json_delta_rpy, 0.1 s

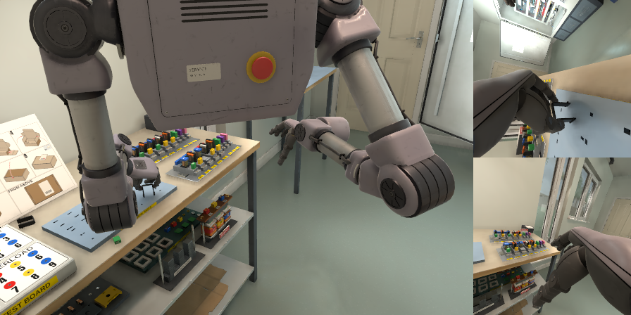R 316 -239 211, 45 38 -81, 89 -17 42, 96, tips 15 -12 123, 26 105 124, 5 106 125, -16 106 122, -40 102 103. L 473 158 59, 58 -2 -82, -12 99 -11, 20, tips 15 -16 125, 22 -62 126, 5 -41 109, -11 -40 66, -27 -37 59. Base. Camera -604 120 655, 87 -22 -44, -26 -97 -3

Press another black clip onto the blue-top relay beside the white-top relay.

{"left": {"grip": 0.05, "thumb": {"thumb_x": 0.8, "thumb_y": -3.7, "thumb_z": -1.6}, "middle": {"middle_x": 0.0, "middle_y": -0.4, "middle_z": 1.7}}}
